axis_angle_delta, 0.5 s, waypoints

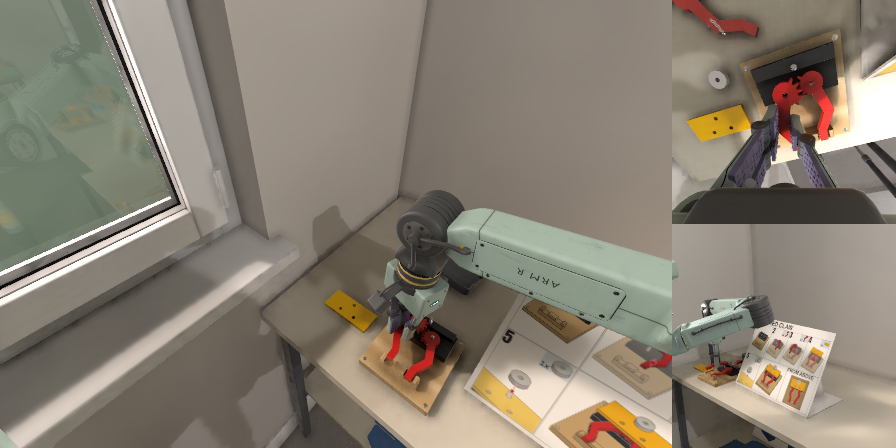R 566 77 71, 0 1 -100, -50 -86 -1, 13. Base. Camera 232 40 571, 68 36 -64, 47 -89 0

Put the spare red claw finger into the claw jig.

position: 0.0 0.0 -1.9; rotation: -0.79 0.20 -0.58 0.9; gripper: 0.0
base: 0.0 0.0 0.0
